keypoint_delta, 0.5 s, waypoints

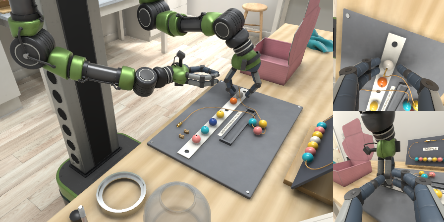R 158 438 808, 99 0 -12, -12 0 -99, 14, tips 0 -16 145, 12 15 146, -12 15 146. L 253 494 795, 0 100 0, 91 0 -42, 34, tips 0 26 146, 12 -25 146, -12 -25 147. Base. Camera 523, 0 59 81, 100 0 0

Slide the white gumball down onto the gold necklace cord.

R500500500500500500500500500t500500500i500501500m500500500 L500503500491500504509500496t500496500i500504500m500505500 B500500500
